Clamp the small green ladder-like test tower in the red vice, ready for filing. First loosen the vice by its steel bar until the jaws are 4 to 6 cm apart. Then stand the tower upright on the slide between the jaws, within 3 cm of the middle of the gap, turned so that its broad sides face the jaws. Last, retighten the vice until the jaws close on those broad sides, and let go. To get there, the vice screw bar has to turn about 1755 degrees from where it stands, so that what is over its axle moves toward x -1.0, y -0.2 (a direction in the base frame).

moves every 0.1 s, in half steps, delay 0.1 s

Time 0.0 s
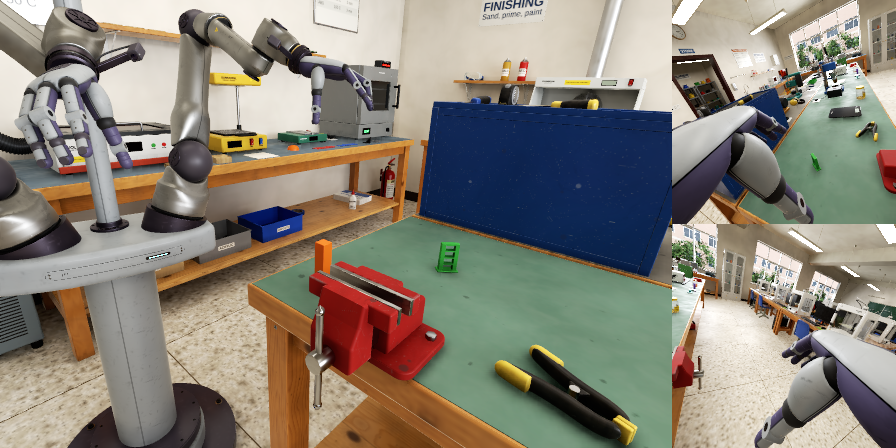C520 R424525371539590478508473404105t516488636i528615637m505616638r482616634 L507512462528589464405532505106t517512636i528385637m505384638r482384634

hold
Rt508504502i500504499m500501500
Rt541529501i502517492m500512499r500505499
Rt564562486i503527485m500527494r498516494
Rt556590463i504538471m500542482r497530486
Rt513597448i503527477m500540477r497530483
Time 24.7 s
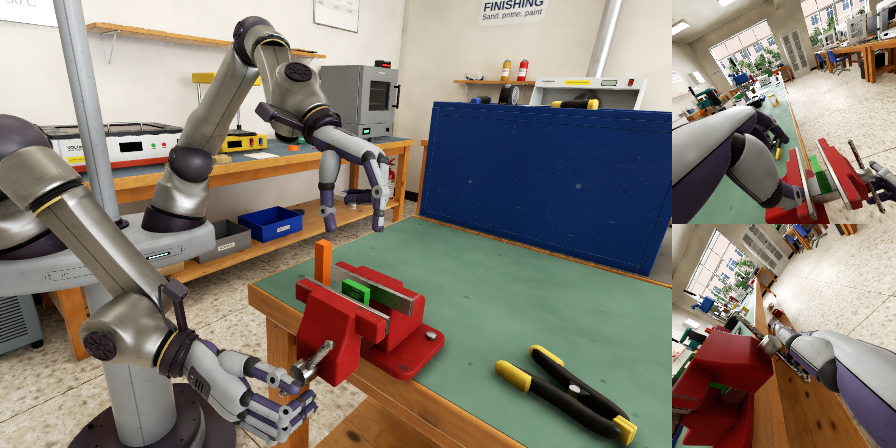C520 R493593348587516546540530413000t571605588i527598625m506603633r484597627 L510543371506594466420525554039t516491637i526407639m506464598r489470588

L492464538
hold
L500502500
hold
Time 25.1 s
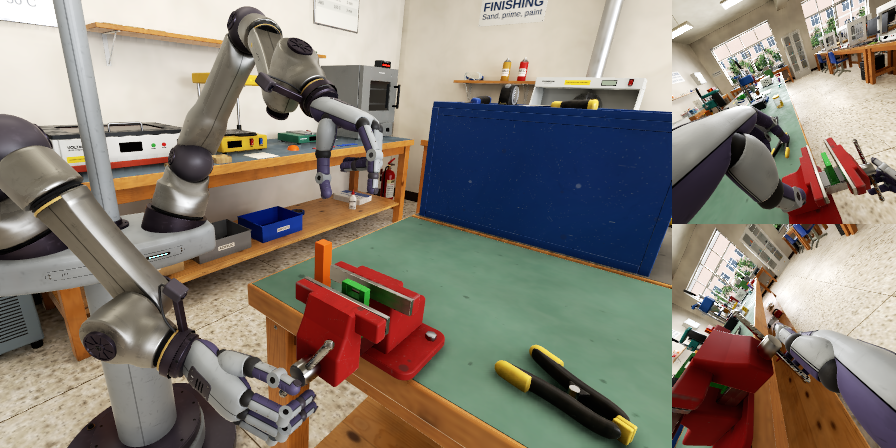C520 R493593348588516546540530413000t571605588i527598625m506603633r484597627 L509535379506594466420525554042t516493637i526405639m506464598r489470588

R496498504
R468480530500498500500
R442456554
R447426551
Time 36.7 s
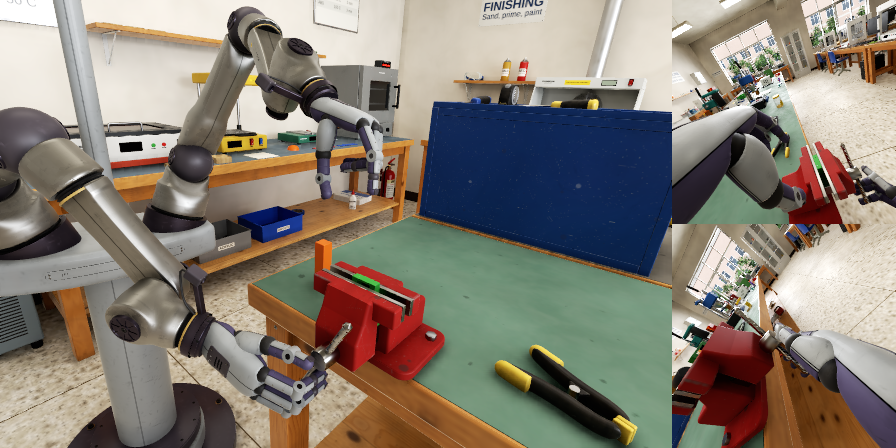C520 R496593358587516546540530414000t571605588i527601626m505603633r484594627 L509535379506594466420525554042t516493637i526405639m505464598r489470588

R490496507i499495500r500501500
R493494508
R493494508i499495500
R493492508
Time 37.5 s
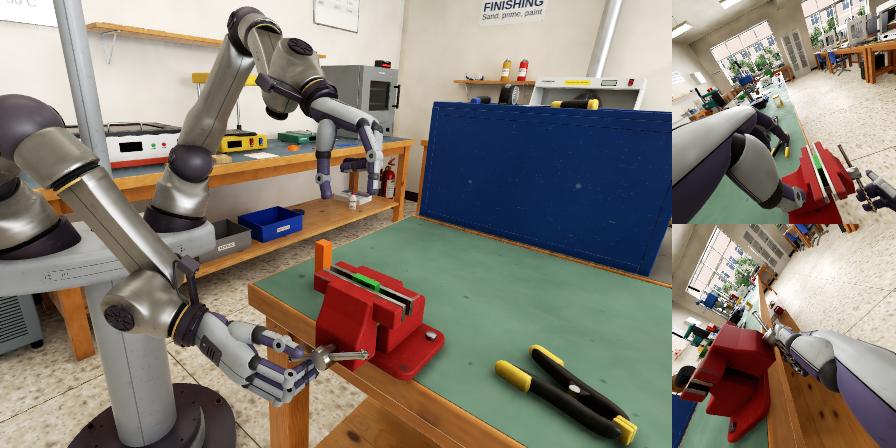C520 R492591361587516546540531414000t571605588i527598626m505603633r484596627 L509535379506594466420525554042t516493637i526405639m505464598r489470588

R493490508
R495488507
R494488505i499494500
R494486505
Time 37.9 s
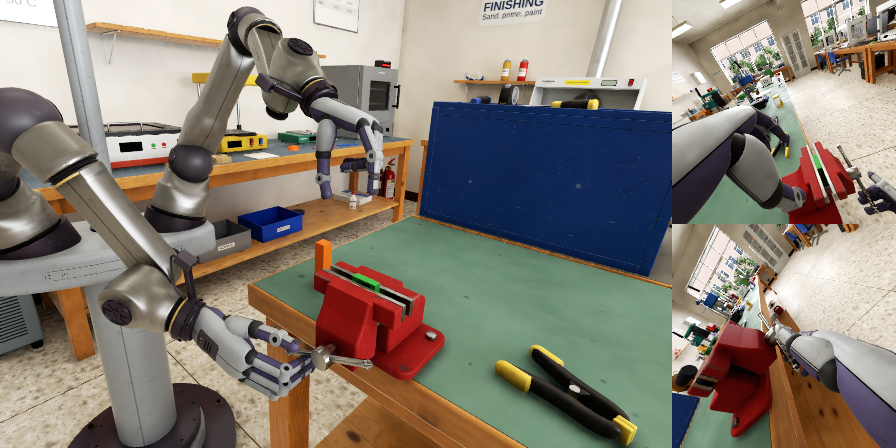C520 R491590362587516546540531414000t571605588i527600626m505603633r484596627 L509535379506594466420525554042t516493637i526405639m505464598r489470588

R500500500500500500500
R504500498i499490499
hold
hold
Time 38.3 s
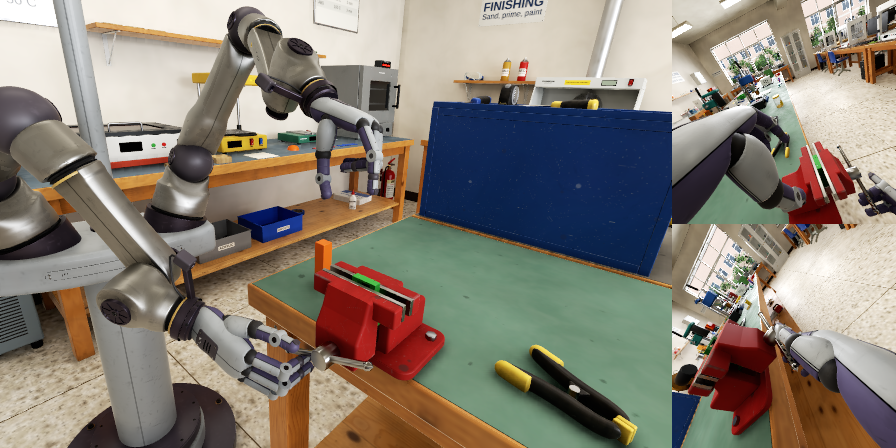C520 R491590363587516547540533414000t571605588i527597626m506603633r484596627 L509535379506594466420525554042t516493637i526405639m505464598r489470588

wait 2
R503496496496502497500i500496499
R509502487494502496500
R514506475493502495500i500498500
R503508467
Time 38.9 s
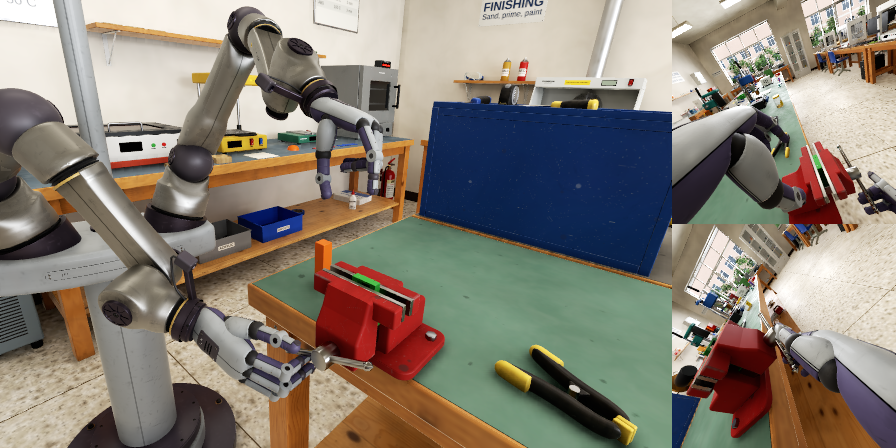C520 R492590362587516546540531414000t571605588i527594625m505603633r484596627 L509535379506594466420525554042t516493637i526405639m506464598r489470588

R485506465i500503501
R461496463i500504500
R443484466i500504500
R430472477
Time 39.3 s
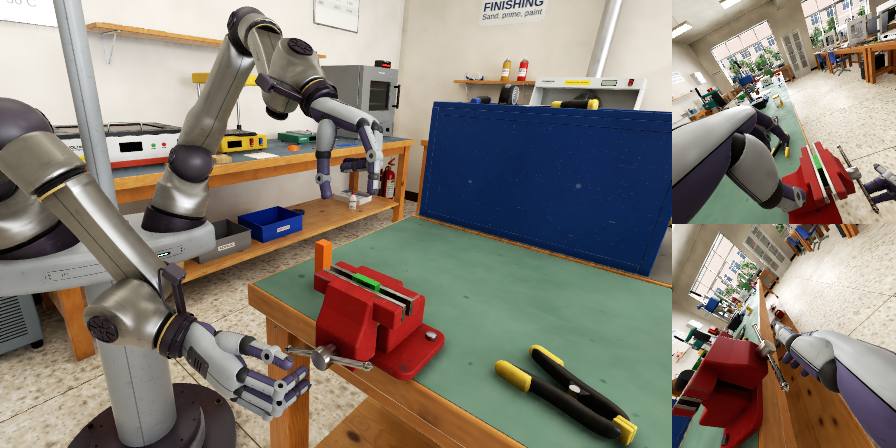C520 R489590354588515545540528413000t571605588i527595626m505603633r484596627 L509535379506594466420525554042t516493637i526405639m505464598r489470588

R428464490
R428460496
R433462500
R458476501
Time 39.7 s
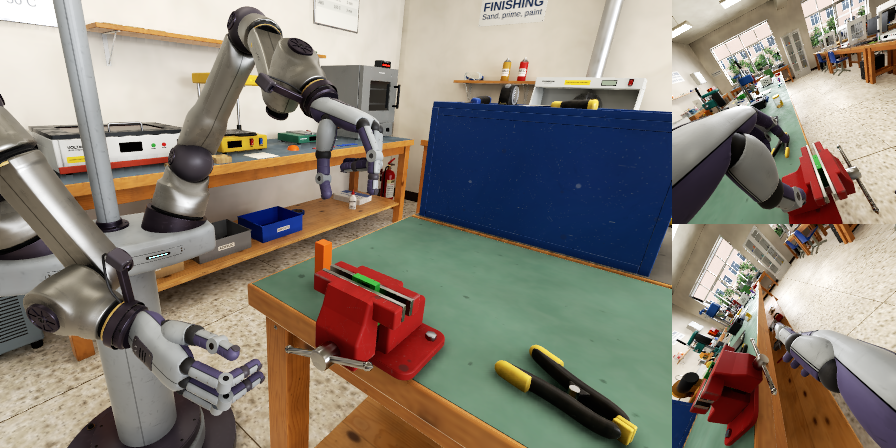C520 R473583351588516545539528413000t571605588i527598626m505603633r484596627 L509535379506594466420525554042t516493637i526405639m506464598r489470588

hold
hold
hold
R500500500
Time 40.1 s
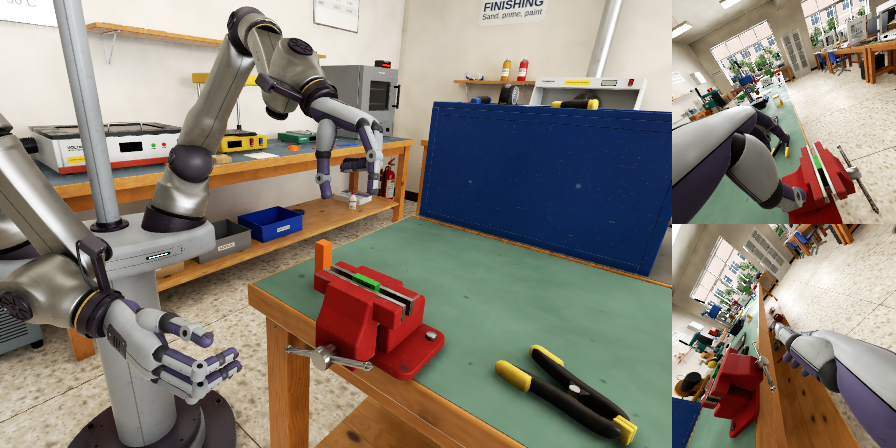C520 R468580351588516545540528413000t571605588i527598626m505603633r484596627 L509535379506594466420525554042t516493637i526405639m506464598r489470588

Rt507490506i500503504m500501501
Rt512459526i501509509m500504502r500504502
Rt494426544i501516511m500509504r499508504
Rt454403543i501516507m500510504r499516506
Rt437420525i501507503m500509503r499516505
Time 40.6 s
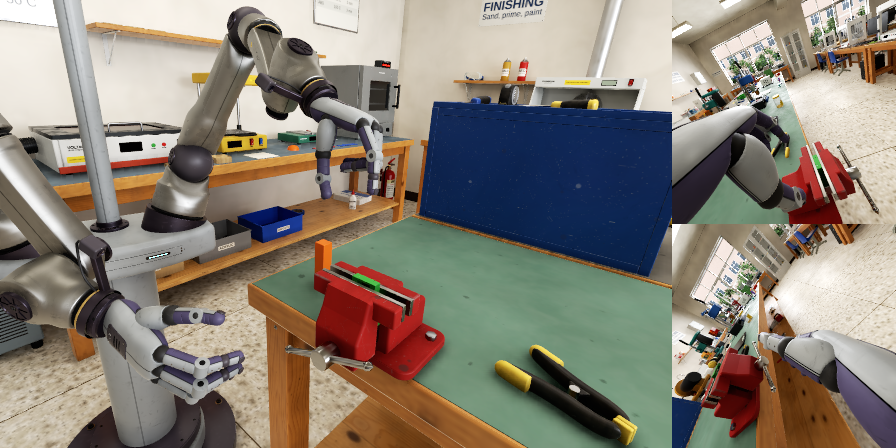C520 R468580351588516545540528413020t582570612i528607635m506607635r484600629 L509535379506594466420525554042t516493637i526405639m505464598r489470588

Rt453451506i500501500
Rt475478496
Rt490491497
hold
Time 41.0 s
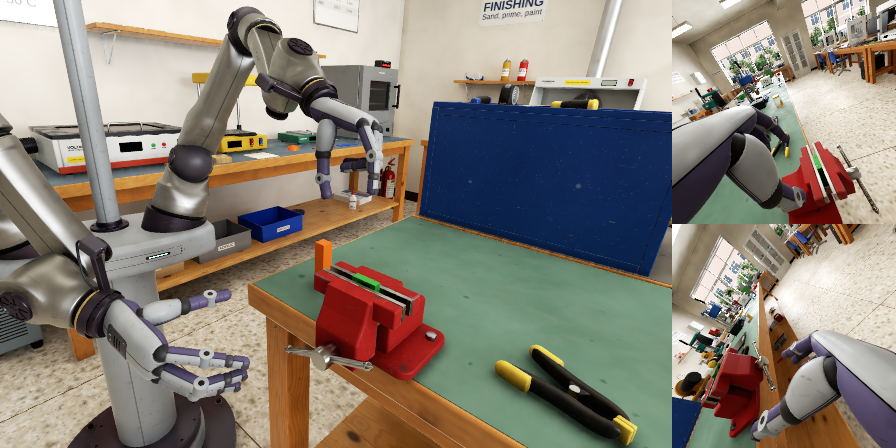C520 R468580351588516545540528413105t523492637i528615637m506616638r482616634 L509535379506594466420525554042t516493637i526405639m505464598r489470588

hold
hold
hold
hold
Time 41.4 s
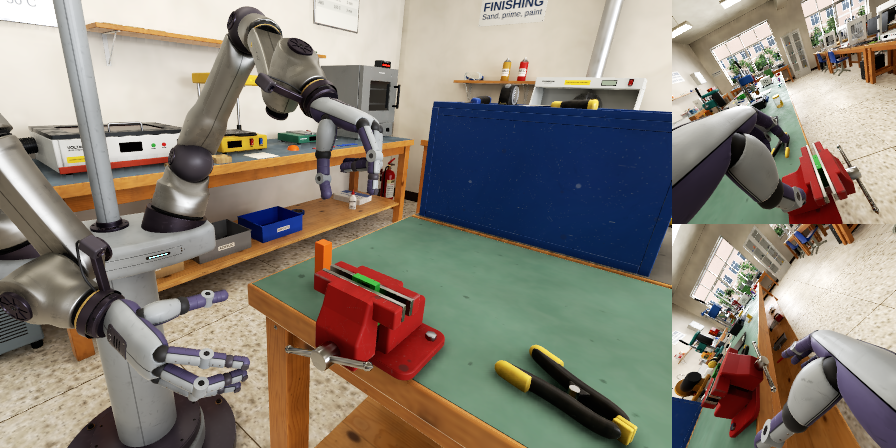C520 R468580351588516545540528413105t517487635i528615637m505616638r482616634 L509535379506594466420525554042t516493637i526405639m506464598r489470588

hold
hold
hold
hold
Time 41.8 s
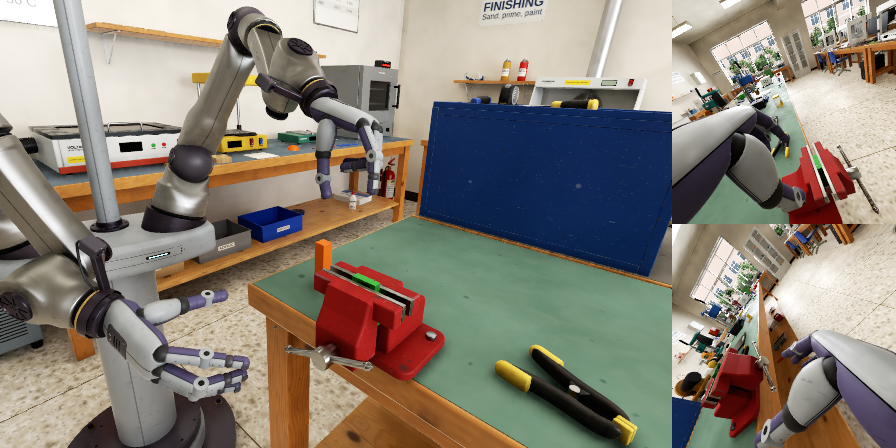C520 R468580351588516545540528413105t516487635i528615637m506616638r482616634 L509535379506594466420525554042t516493637i526405639m505464598r489470588

done
